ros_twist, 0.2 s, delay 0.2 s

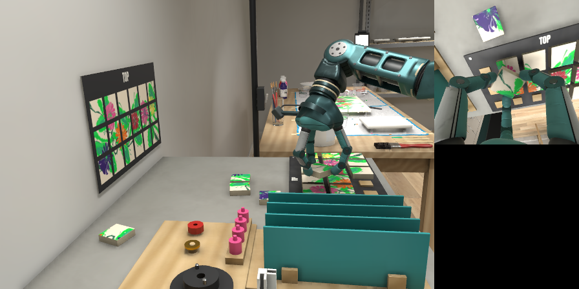R 446 -132 81, 0 0 -100, -58 -81 0, 50, tips 0 -29 151, 30 18 152, -31 18 152. Base. Camera 377 677 366, 34 -90 -27, -94 -34 -5

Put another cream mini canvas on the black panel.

twist: {linear: {x: 0.000, y: 0.000, z: 0.000}, angular: {x: 0.00, y: 0.00, z: 0.00}}
gripper: {position: 0.035}
thumb: {thumb_x: 0.000, thumb_y: 0.000, thumb_z: 0.000}
index: {index_x: -0.002, index_y: 0.005, index_z: 0.000}
middle: {middle_x: 0.000, middle_y: 0.000, middle_z: 0.000}
cmd_vel: {linear: {x: -0.094, y: -0.003}, angular: {z: 0.29}}
